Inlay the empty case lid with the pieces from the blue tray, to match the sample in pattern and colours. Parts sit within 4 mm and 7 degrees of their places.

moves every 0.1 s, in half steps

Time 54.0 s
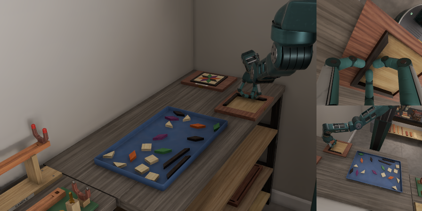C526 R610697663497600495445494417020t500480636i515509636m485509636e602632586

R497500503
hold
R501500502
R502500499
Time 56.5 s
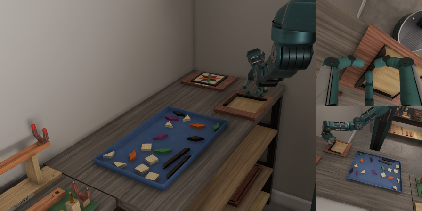C526 R618693664500600500445500416027t500478636i518511636m481511636e605636583

R498510501
R498508501
R498506501
R500504500
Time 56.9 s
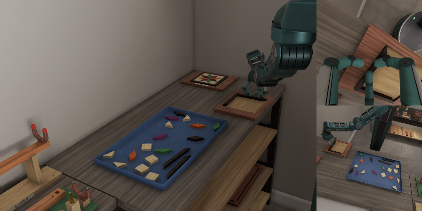C526 R618695664500600500445500416027t500478636i518511636m481511636e605635584

R499506498
R499506498
Ri501500501m499500501
hold
hold
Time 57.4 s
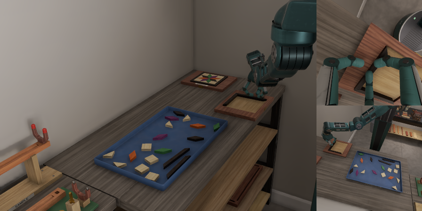C526 R618696664500600500445500416027t500478636i518511636m481511636e605635584

R500498500i501501502
R500492500m499501502
R500482500i502501501
R499474498i501500500m499500500
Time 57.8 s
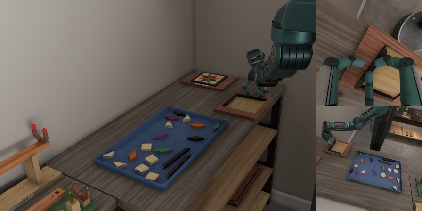C526 R618693664500600500445500416029t500478636i520511637m480511637e605635584

R499468498i500500499m500500499
R500470500
R501482502
R500494500
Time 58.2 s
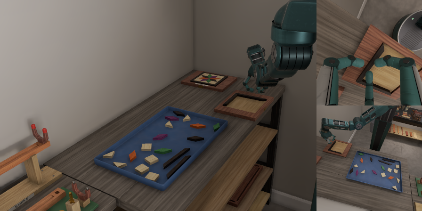C526 R618689664500600500445500416028t500478636i519511636m481511636e605635584

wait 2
Rt500497500i502501500m498501500
Rt500492500i507504500m493504500
Rt500488504i512507505m488507505
Rt500486510i512507511m488507511
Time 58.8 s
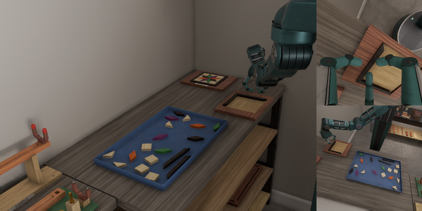C526 R618689664500600500445500416042t500471637i525514637m475514637e605635584

Rt500483515i512507513m488507513
Rt500482512i515509511m485509511
Rt500481506i517510506m483510506
Rt500483502i518510503m482510503
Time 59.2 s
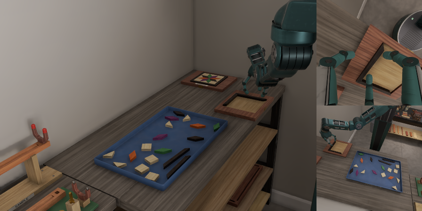C526 R618689664500600500445500416084t500449653i543525652m457525652e605635584

Rt500482500i517510501m483510501
Rt500482500i517510500m484510500
Rt500481500i516509500m484509500
R506494507505504496500t500485500i514508499m486508499
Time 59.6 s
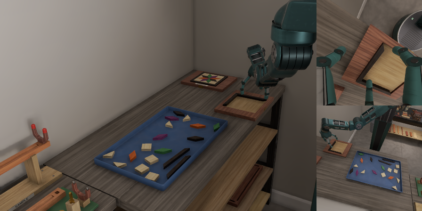C526 R618689664500600500445500416126t500429653i562536653m439535653e605635584

R513488515512506492500
R523486529522510483500t500495500
R532484541531516477500
R533480553543514469500t500499499
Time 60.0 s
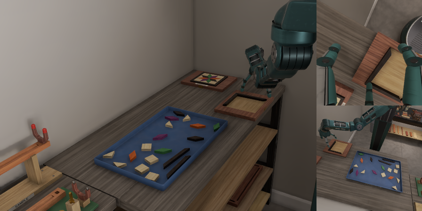C526 R623686670511598514440518422148t500415653i573542652m427542652e603637582

R529474560550508463500
R514478556549498466500
R498486544539490470500
R489498528527488478500
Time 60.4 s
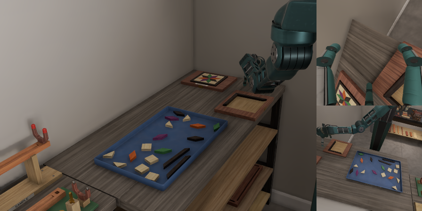C526 R627681683533583545449556435148t500415652i573542652m427542652e600642579

R486504518517488485500
R490506509508492492500
hold
R500500500
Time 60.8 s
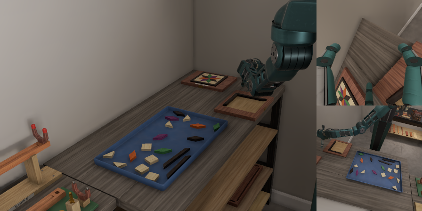C526 R625681685536577553457564437148t500415652i573542652m427542652e599643578

hold
hold
hold
R502516499
R501532498
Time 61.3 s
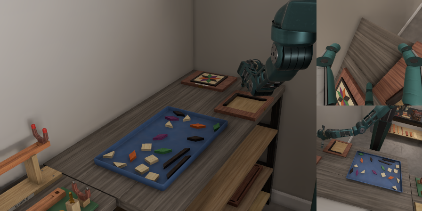C526 R626682685536577553457564437148t500415652i573542652m427542652e599643578

R501540498
R500538500502498499500
R500526500
R499514498500500500500
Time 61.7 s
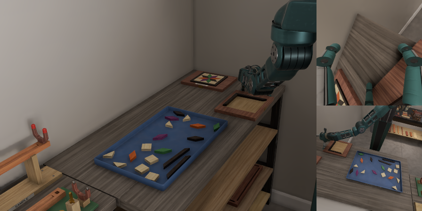C526 R626690685536576554457565437148t500415652i573542652m427542652e599642579

R495504495
R489504489
R481504483
R473504476m499501500
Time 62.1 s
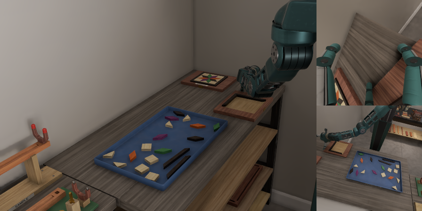C526 R624690683536576554457564437148t500415652i572542652m428542652e598644577

R467504470
R464504467i501501500m498501500
R465504470
R472504475
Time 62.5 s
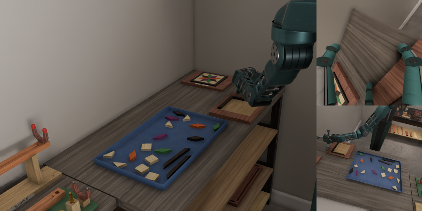C526 R617690678536576554457565437148t500415652i573542653m427542653e595651571

R478504481
R486504487
R495502495
R498498501i502501499m499501499
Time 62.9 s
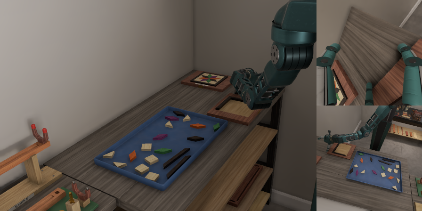C526 R615690676536577553457564436148t500415652i573542653m427542653e594653568

R501480502
R501462502
R500458500i499500500m501500500
R500464500
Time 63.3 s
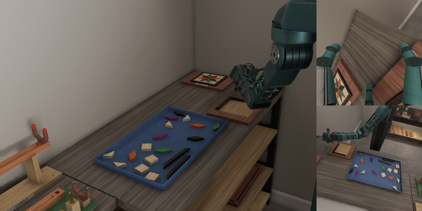C526 R615683676536577553457564437148t500415652i574542652m427542652e594653569

R500480500
R500492500
hold
hold
R500498500
